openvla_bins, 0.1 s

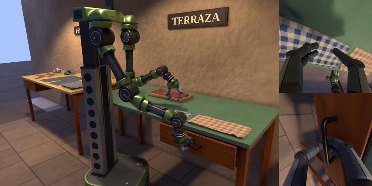R 302 327 1268, 52 53 67, 47 -83 30, 0, tips 0 -7 143, 12 2 145, -12 4 145. L 269 46 1556, 16 98 14, 90 -9 -43, 36, tips 0 27 146, 12 -26 146, -12 -26 146. Base. Camera 1355, -4 -96 -26

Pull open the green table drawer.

122 130 122 128 128 128 0 128 128 128 128 128 128 128 128 128 128 128 128 128 128 128 73 128 128 128 128 128 128 128 128 128 128 128 128
